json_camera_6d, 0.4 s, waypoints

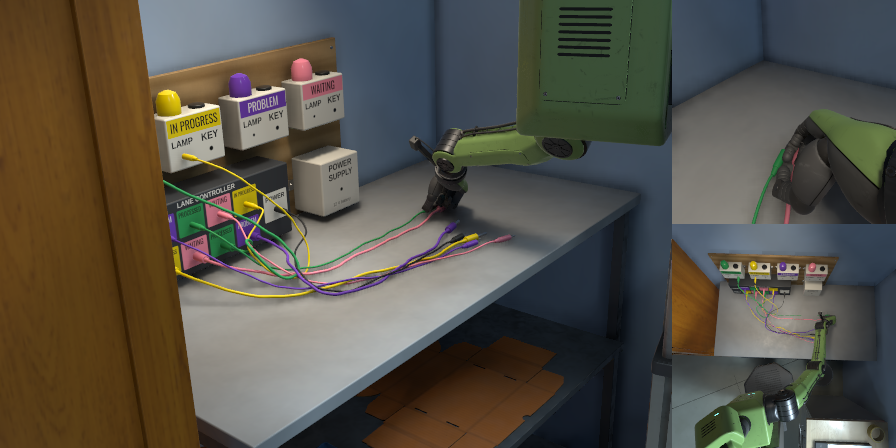R 208 -29 1803, -37 77 52, 57 -25 78, 0, tips 18 35 106, 19 58 108, 6 43 74, -10 40 66. Base. Camera 1455, -6 -93 -36
{"arm": {"position": [0.208, -0.029, 1.803], "rotation": [-0.732, -0.585, 0.349, 0.572, -0.248, 0.782], "gripper": 0.000, "thumb": [0.018, 0.035, 0.106], "index": [0.019, 0.058, 0.108], "middle": [0.006, 0.043, 0.074], "ring": [-0.010, 0.040, 0.066]}, "base": [0.000, 0.000, 0.000]}

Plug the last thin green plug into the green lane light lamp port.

{"arm": {"position": [0.194, -0.025, 1.816], "rotation": [-0.728, -0.584, 0.360, 0.573, -0.229, 0.787], "gripper": 0.001, "thumb": [0.018, 0.035, 0.107], "index": [0.019, 0.059, 0.108], "middle": [0.006, 0.045, 0.074], "ring": [-0.010, 0.040, 0.066]}, "base": [0.000, 0.000, 0.000]}
